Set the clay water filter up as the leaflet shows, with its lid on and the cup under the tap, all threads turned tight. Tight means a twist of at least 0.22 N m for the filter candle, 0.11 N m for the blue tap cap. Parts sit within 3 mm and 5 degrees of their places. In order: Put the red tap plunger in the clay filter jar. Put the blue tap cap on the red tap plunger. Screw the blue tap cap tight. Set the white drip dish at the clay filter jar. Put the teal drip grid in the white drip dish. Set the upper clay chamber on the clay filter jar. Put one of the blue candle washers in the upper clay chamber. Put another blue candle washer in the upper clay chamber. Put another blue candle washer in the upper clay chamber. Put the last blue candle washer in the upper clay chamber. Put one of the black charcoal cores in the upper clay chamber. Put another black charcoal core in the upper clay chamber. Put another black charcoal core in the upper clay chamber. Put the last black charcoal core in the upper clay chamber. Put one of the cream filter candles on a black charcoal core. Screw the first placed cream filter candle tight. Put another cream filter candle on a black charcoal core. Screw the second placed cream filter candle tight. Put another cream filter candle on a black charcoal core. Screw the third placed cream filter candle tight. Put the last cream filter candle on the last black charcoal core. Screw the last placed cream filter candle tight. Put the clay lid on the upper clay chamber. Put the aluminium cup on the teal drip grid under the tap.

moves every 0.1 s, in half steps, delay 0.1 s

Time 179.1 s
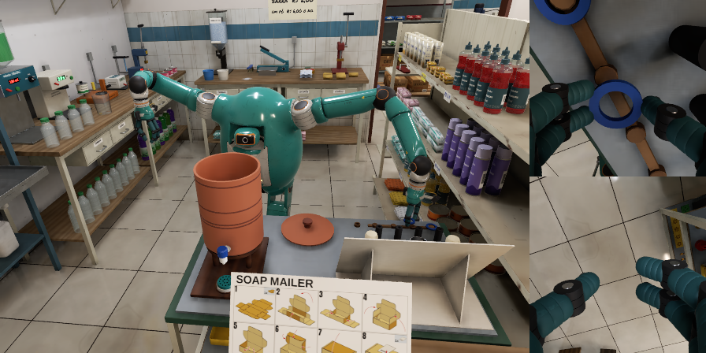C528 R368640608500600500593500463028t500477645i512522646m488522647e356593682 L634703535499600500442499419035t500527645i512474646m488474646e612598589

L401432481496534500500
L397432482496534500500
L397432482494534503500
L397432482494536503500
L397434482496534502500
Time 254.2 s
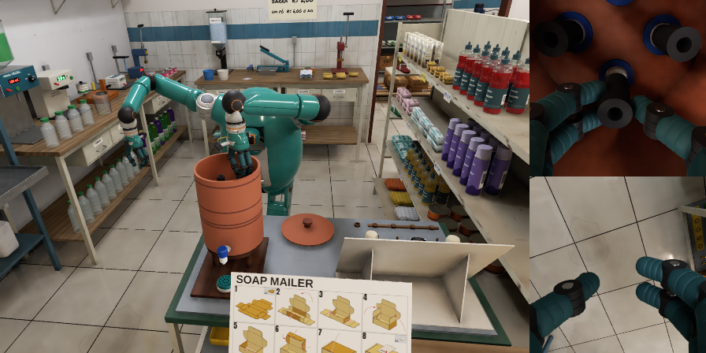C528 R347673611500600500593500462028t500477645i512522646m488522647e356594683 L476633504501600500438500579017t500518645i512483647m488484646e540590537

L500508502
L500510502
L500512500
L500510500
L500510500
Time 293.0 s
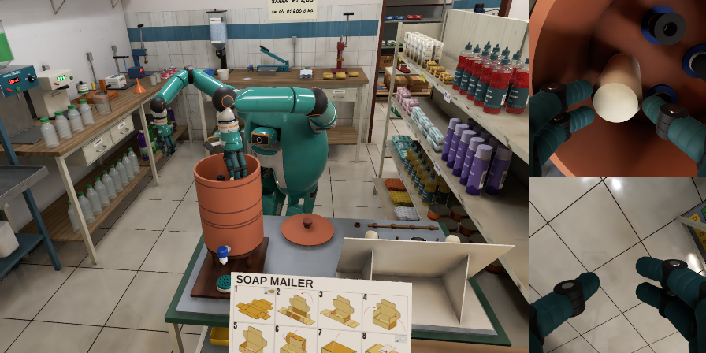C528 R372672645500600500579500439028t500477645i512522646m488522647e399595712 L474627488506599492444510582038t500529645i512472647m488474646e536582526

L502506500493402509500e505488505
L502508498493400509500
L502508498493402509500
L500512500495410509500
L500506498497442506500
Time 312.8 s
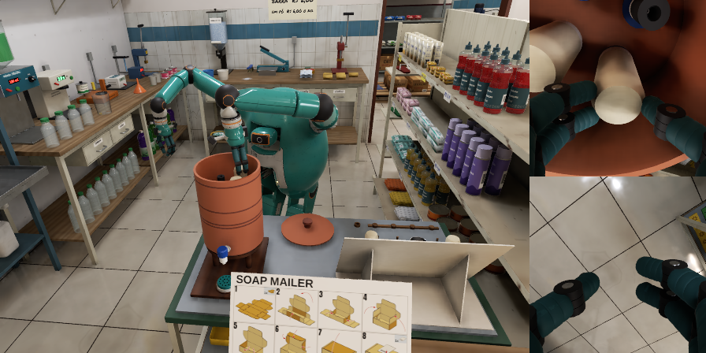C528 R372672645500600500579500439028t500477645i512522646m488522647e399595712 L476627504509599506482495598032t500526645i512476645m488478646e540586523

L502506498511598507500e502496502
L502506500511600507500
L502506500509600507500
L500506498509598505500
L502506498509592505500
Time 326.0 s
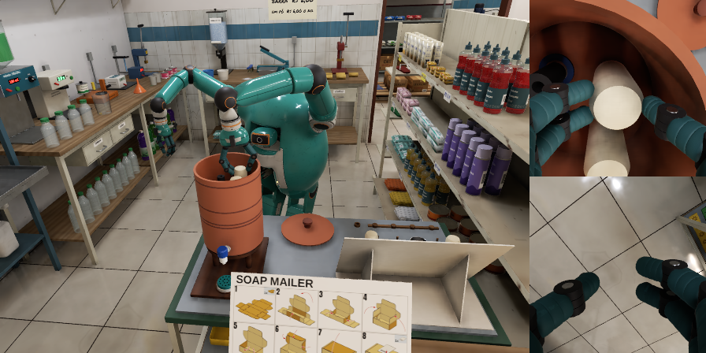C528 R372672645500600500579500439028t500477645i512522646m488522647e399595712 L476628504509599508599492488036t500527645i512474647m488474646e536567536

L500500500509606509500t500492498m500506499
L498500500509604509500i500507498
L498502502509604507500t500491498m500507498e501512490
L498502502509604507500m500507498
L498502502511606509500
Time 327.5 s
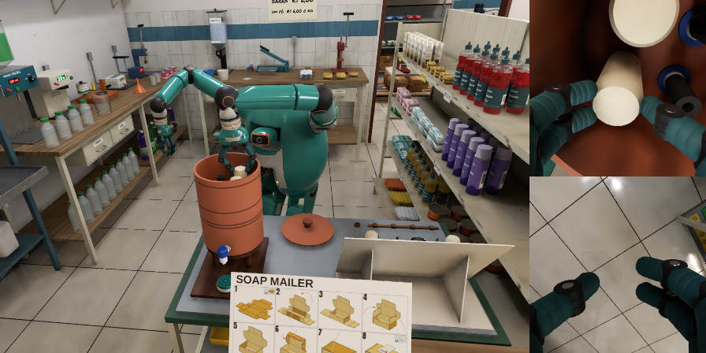C528 R372673645500600500579500439028t500477645i512522646m488522647e399595712 L476628504509599507400509501033t500526645i512476646m488476646e540580526

L502506502509606507500
L502506502509606507500
L502506502511606507500t500491497m500503499
L500506500511606507500e497512494
L500506500511606507500
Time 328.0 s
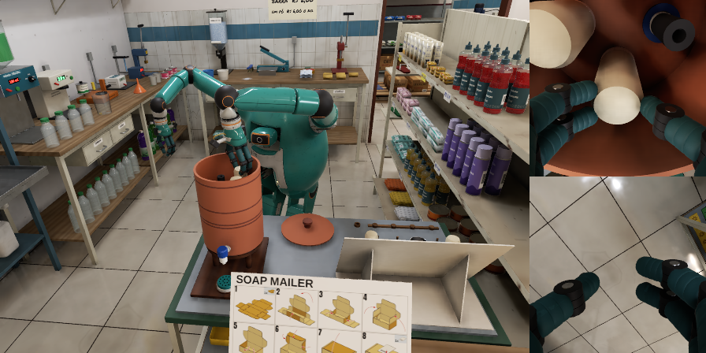C528 R372672645500600500579500439028t500477645i512522646m488522647e399595712 L476628504509599507447499585032t500526645i512477645m488477646e540584524

L500506500511604507500
L500506500511604507500
L500508500511604507500e502510496
L500508502511606507500
L500506502511606507500
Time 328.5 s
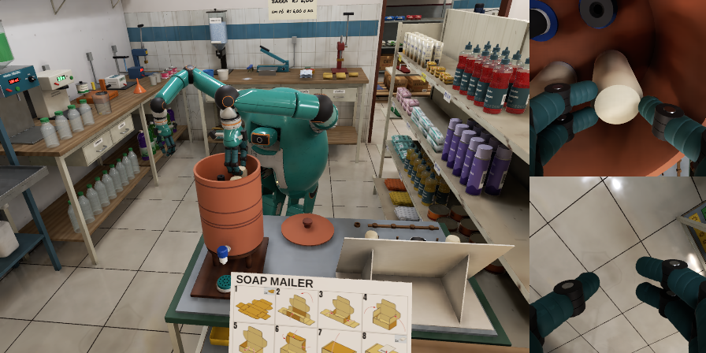C528 R372673645500600500579500439028t500477645i512522646m488522647e399595712 L476628504509599507543490590031t500525645i512477645m488477645e540586523

L500508502511600507500
L500508502506562503500
hold
hold
hold
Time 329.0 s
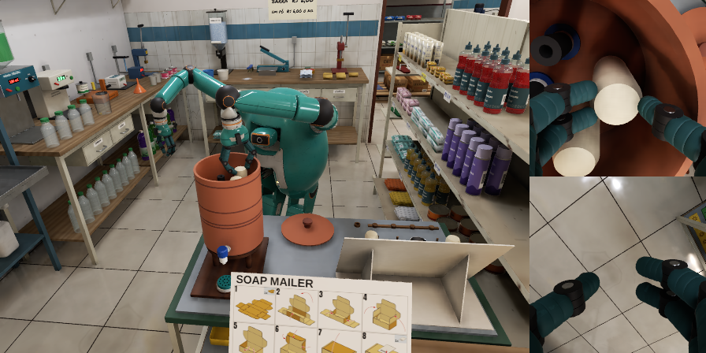C528 R372672645500600500579500439028t500477645i512522646m488522647e399595712 L476628504508599507590490542031t500524645i512476646m488477645e540589522

L498504502t500496499i500503500m500502500
L498502500502492498500t500501500i500501500m500501500
L498498500498458496500t500502500i500498500m500498500
L498496500495422493500
L500498500493404491500e499474512
L500500500493402493500t500501500e504466516
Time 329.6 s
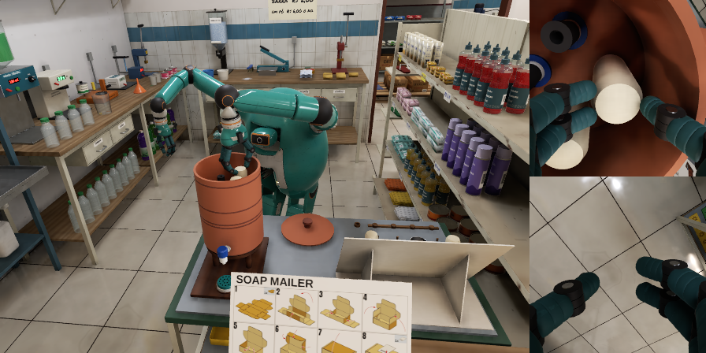C528 R372672645500600500579500439028t500477645i512522646m488522647e399595712 L476627504509599508573488567034t500526645i512475646m488476645e539588522

L500498500491400493500t500501500i500499500
L500502500491402493500t500502500m500499501
L500504500493404493500i500498501m500498502
L500500500493402493500
L500500500491402493500e501482508
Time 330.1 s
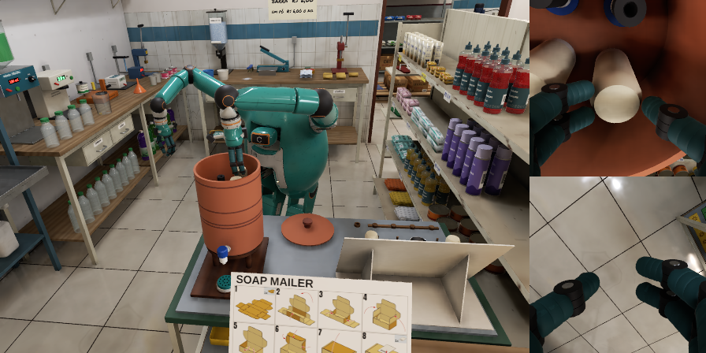C528 R372673645500600500579500439028t500477645i512522646m488522647e399595712 L476627504508599508488493599037t500528645i512474646m488474646e540583525

L500502500491402493500
L500502500491402493500
L498502500491402493500
L500504500491402493500
L500508502491404493500e501484508
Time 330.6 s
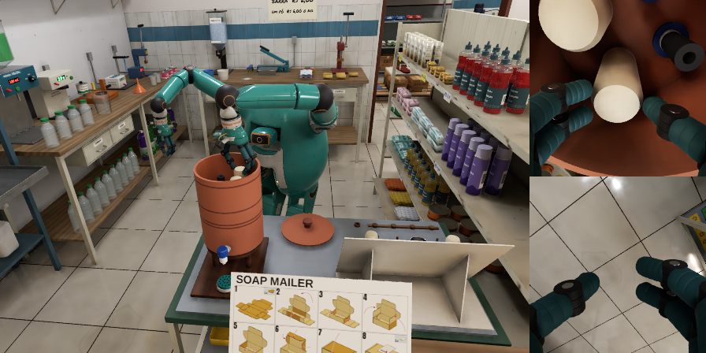C528 R372672645500600500579500439028t500477645i512522646m488522647e399595712 L476627504508599507412503548039t500528645i512473647m488473647e540579527

L500508502491404493500e499482510
L500508500493408493500
L502504500496444496500t500500501m500499500
Lm500497500
L500504504500496500500
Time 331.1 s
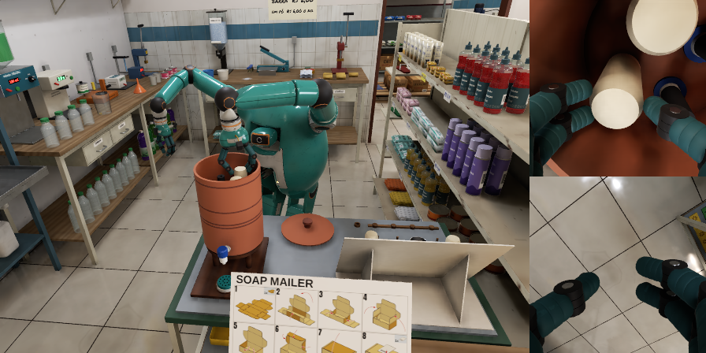C528 R372672645500600500579500439028t500477645i512522646m488522647e399595712 L476629504508599507405510471038t500529645i512472647m488474647e540576529

hold
Lm500497500
Lt500495500i500504500m500499500
Lt500494500i500505500m500500499
Lt500499500i500505500
Lt500495498i500503499m500503499
L503502506t500488496i500508497m500509498
Lt500481493i500513496m500513497
L500502504500508502500t500480493i500514496m500514496
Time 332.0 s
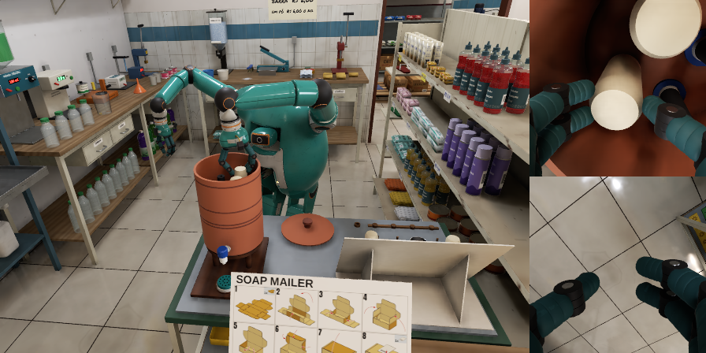C528 R372672645500600500579500439028t500477645i512522646m488522647e399595712 L476629504509599507405510469035t500527646i512475647m488475646e539576529

L500502504502540504500t500480493m500514496
L500502504505576507500
L500502502507592509500
L500502502509596507500e505512493
L500502502509596507500
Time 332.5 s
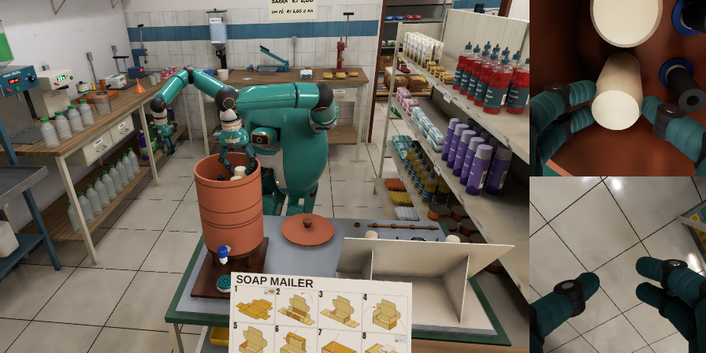C528 R372672645500600500579500439028t500477645i512522646m488522647e399595712 L476629504508599507401507515034t500526645i512476646m488475646e540578527

L500502502509596509500
L502502502509596509500
L502504500509596507500
L502504500509598507500e501512494
L502504500509592507500
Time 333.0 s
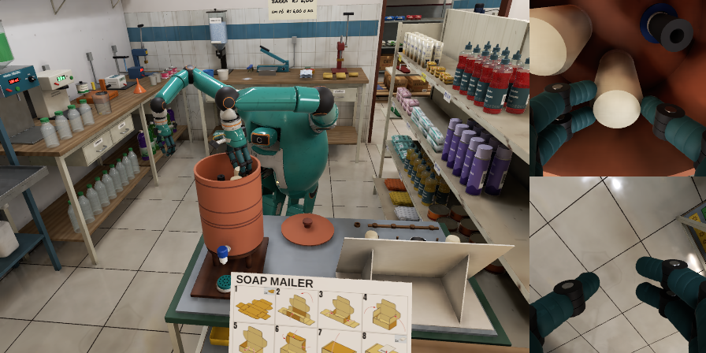C528 R372672645500600500579500439028t500477645i512522646m488522647e399595712 L476629504508599507450498587033t500526645i512476646m488476646e540582525

L502506500509568505500
L502506500506542501500
L502506500504530502500
L502506500504528502500
L502506500504528502500
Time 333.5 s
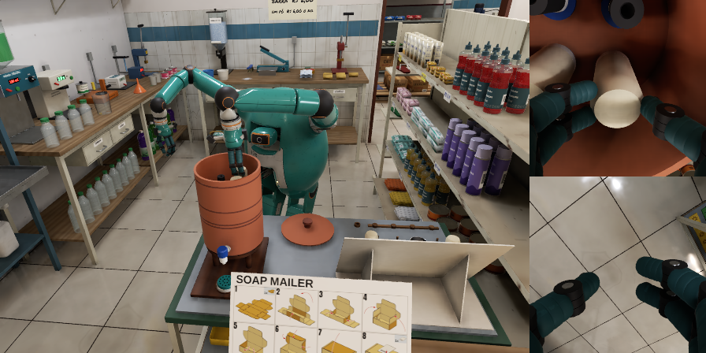C528 R372673645500600500579500439028t500477645i512522646m488522647e399595712 L476629504508599507504493600032t500526645i512477646m488476646e540583524

L502506500504528502500
L502506498504528502500
L502506498504530502500
L502506500504530502500
L502506498504526500500
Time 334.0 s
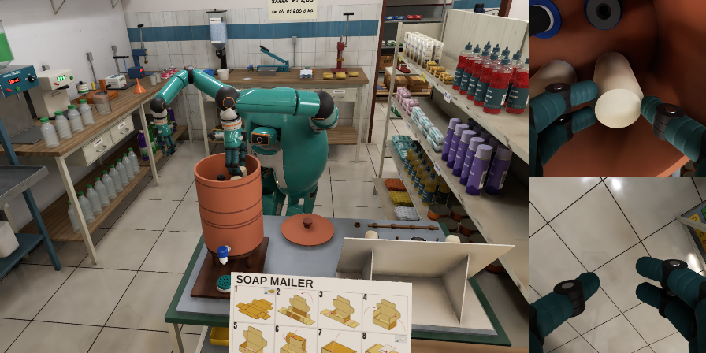C528 R372673645500600500579500439028t500477645i512522646m488522647e399595712 L476629504508599507530491595032t500526645i512477646m488476645e540585524

L502506498504516500500
hold
L502506498502504500500
hold
L500500498500500500500
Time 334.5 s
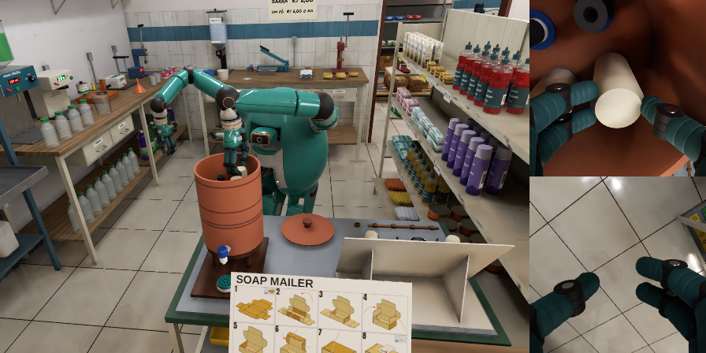C528 R372672645500600500579500439028t500477645i512522646m488522647e399595712 L476629504508599507541491591032t500526645i512477646m488476645e540585523

hold
hold
hold
L500500500500500500500
hold
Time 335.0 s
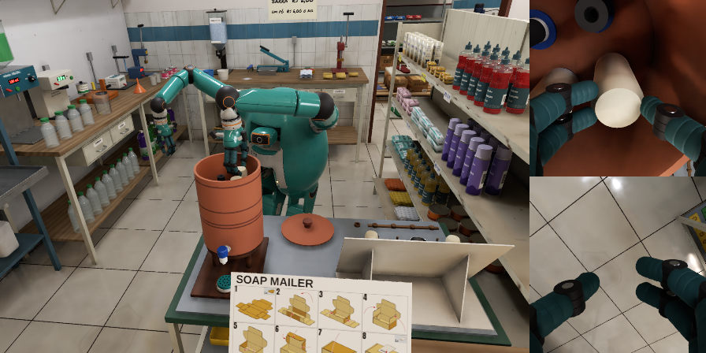C528 R372672645500600500579500439028t500477645i512522646m488522647e399595712 L476628504508600506540491591032t500526645i512477646m488477645e541585523

hold
hold
Li500510497m500511497
Lt500491498i500505499m500506499
Lt500501500i500499500m500500501
Lt500502500i500498500m500498500
Lt500502500i500498500m500498500
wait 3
L500494498502502500500
L500484498502504500500m500499500
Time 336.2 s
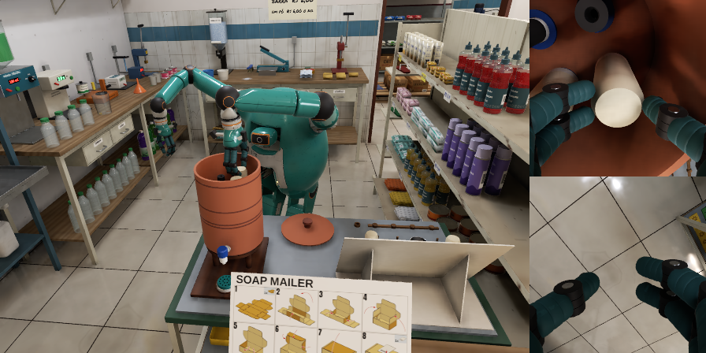C528 R372672645500600500579500439028t500477645i512522646m488522647e399595712 L476628504508600506540491591037t500528646i512475646m488474646e541585523

L502466498496502504500m500500499
L505448495489496509500t500501500i500498500m500499500
L527440493485486514500
L551446490487476514500m500499501
L581468491493466509500m500499501
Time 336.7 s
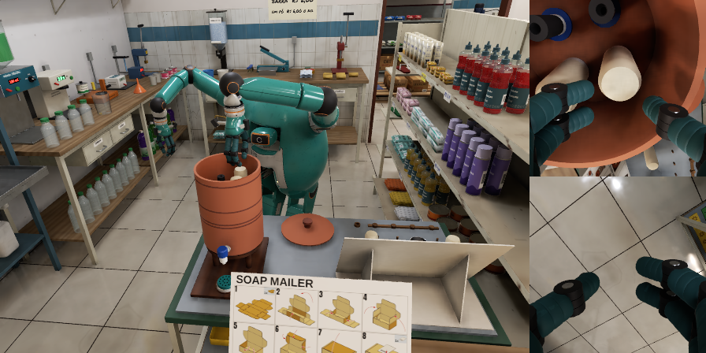C528 R371672645500600500579500439028t500477645i512522646m488522647e399594712 L478618503502600500537499593038t500529646i512473646m488473646e545581525

L604496494498456504500i500499501
L610524495502452502500e614510507
L606548494504450502500e610520511
L604566494504450502500e607526516
L600576494504450500500
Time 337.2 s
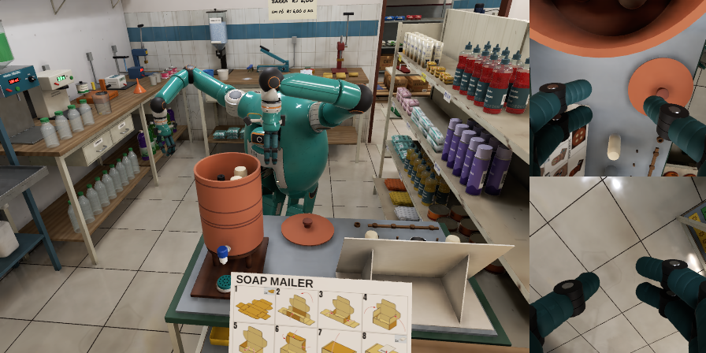C528 R372672645500600500579500439028t500477645i512522646m488522647e399594712 L505619501497600497497503600040t500529646i512472647m488472647e574581526

L598574497504450500500
L600574496504450502500
L600574494504450502500
L600574494504450500500
L598574495502450500500
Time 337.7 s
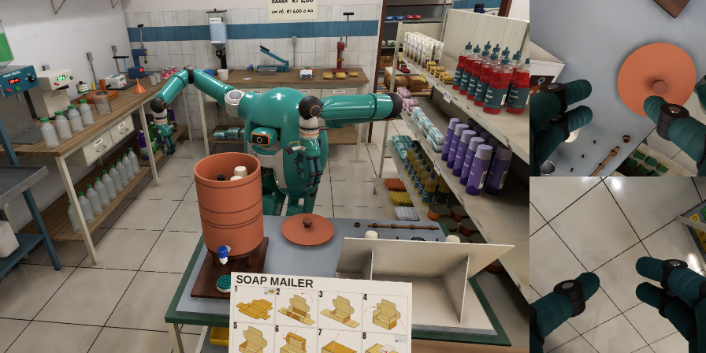C528 R372672645500600500579500439028t500477645i512522646m488522647e399595712 L533640500497600499451500587040t500529646i512472647m488472647e600591535

L600574494502450500500
L600574496502450500500
L600574496502452500500
L600572494502452500500
L596570495502452500500
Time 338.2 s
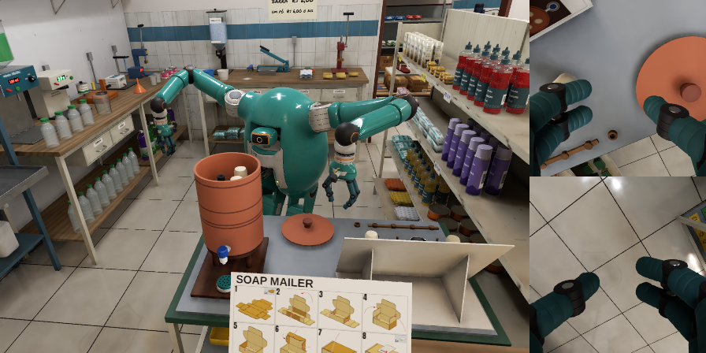C528 R372672645500600500579500439028t500477645i512522646m488522647e399595712 L561661499498600500416498554040t500529646i512472647m488472647e617596549

L590566496502454500500e526510537
L582560495502458500500e519510528
L560544495502470498500
L540530497500480498500
L518514500
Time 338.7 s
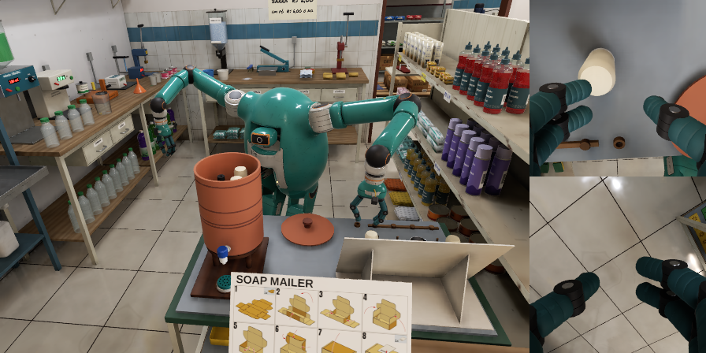C528 R372672645500600500579500439028t500477645i512522646m488522647e399595712 L584678498498600501402498517040t500529646i512472647m488472647e623598558

hold
hold
hold
L502510500t500504500i500496500m500496500
L504522500500498498500t500505500i500495500m500495500
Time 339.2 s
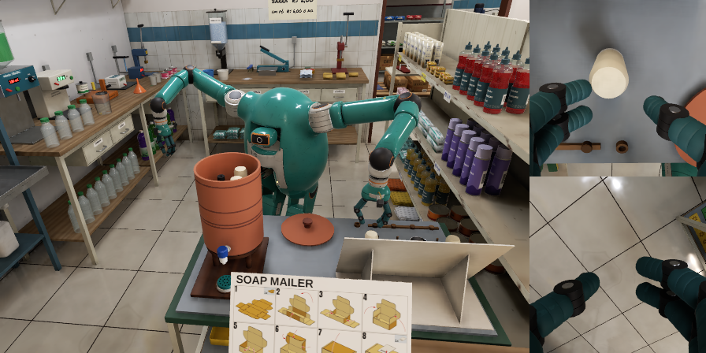C528 R372672645500600500579500439028t500477645i512522646m488522647e399595712 L586680498498600500401498514040t500529646i512472647m488472647e624598559

L504536502
L504546502500498498500
L506546499500498498500
L506540499500498498500
L502528502500498500500
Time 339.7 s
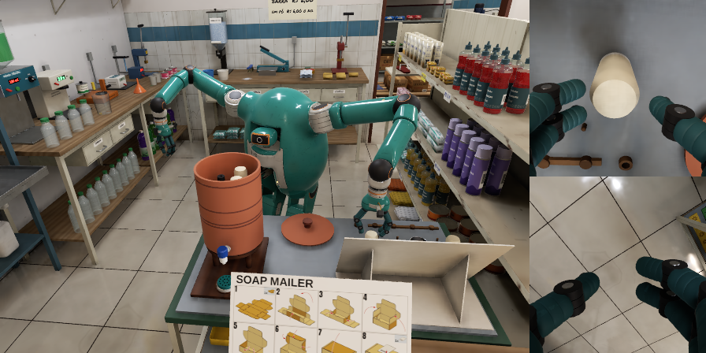C528 R372672645500600500579500439028t500477645i512522646m488522647e399595712 L588690498500600500401500512049t500534646i512467647m488468647e622598556

L500516502
hold
L500502500
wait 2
Lt500496500i500505500m500504500
Lt500488500i500512500m500512500
